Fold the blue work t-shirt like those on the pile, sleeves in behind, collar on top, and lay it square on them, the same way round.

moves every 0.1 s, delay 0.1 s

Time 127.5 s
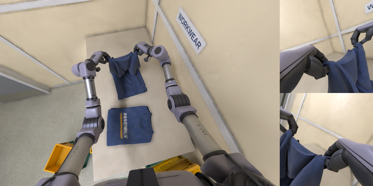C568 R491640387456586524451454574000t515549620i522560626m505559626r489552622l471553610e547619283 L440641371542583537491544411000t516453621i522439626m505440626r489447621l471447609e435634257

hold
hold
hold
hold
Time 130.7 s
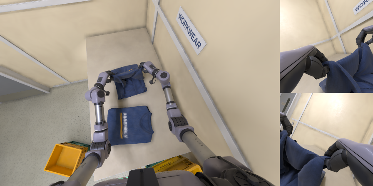C568 R500663365448577536458440568000t515549620i522560626m505559626r489552622l471553610e552643257 L445663348537575554497559419000t516453621i522439626m505439626r489447621l471447609e442651226

R505516485502500501500 L504517484502498501500
R506515486502500502500 L504515485503499500500
R505516486502501502500 L503515485503499500500
R504515487502501501500 L502515486503499500500
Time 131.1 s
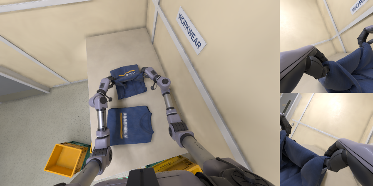C568 R503671358446574540460436566000t515549620i522560626m505559626r489552622l471553610e552648247 L446671340535573558499563422000t516453621i522439626m505439626r489447622l471447609e445653215

R505514488502501501500 L503514487503499500500
R505512489502500501500 L503513488502499501500
R504512488 L503512488501499501500
R504512489501500500500 L503511488501499500500
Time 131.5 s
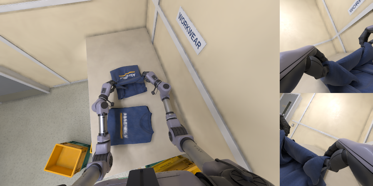C568 R505676353445573542461434564000t515549620i522560626m505559626r489552622l471553610e552650242 L447676335534571561500565424000t516453621i522439626m505439626r489447622l471447609e446654208

R504512490501501501500 L502511489501499500500
R503511490501501501500 L502511489501499501500
R503510490501500500500 L502510490501499501500
R504509491502500500500 L502510490501499500500
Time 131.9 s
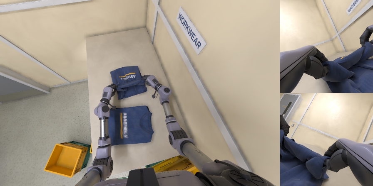C568 R506681349445571543462433563000t514549620i522560626m505559626r489552622l471553610e552651237 L448681330532571563501566425000t516453621i522439626m505439626r489447622l471447609e447654203

R504510491 L502510490502499500500
R503510491 L502510490501499501500
R503509491501500500500 L502509491501499501500
R504508492 L502508492501499500500
